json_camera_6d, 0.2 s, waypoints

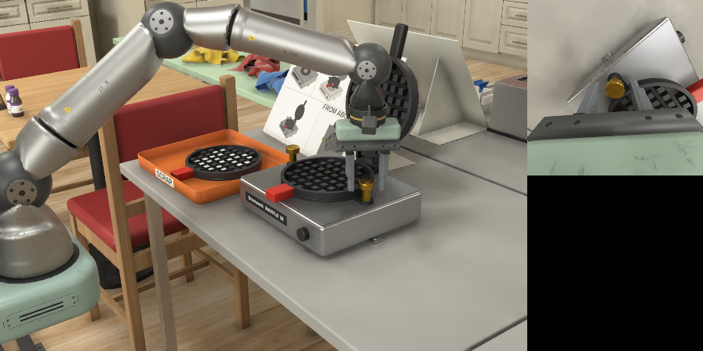R 191 15 1203, 4 92 39, -100 3 5, 46. Camera 607, -4 -92 -40
{"arm": {"position": [0.191, 0.015, 1.203], "rotation": [-0.033, 0.393, -0.919, -0.998, 0.028, 0.047], "gripper": 0.046}}

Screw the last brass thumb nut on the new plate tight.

{"arm": {"position": [0.191, 0.005, 1.199], "rotation": [-0.033, 0.393, -0.919, -0.998, 0.028, 0.048], "gripper": 0.051}}
